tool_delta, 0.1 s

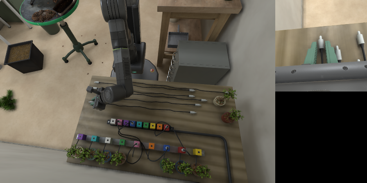R -300 725 268, -70 70 9, 13 0 99, 18. Base. Camera 740, -6 91 41, 100 7 0

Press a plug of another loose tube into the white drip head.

R500500500500500500484 B500500500
